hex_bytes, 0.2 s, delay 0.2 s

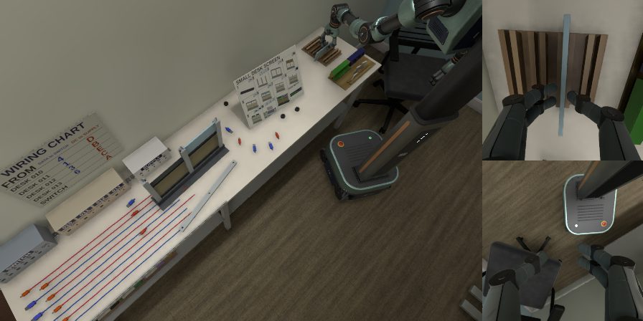R 1111 1187 1066, -3 100 -6, -98 -4 -21, 45, tips 0 -31 145, 12 30 146, -12 30 146. L 522 1195 1368, -3 100 3, 68 4 -73, 14, tips 0 15 144, 12 -16 146, -12 -17 145. Base. Camera 1271, 0 90 44, 100 0 0

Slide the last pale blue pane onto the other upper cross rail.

800800800800800800A4D8008008008008008008008008008007FF819800800800F0C8007E28008008287FF8008277FF800800800
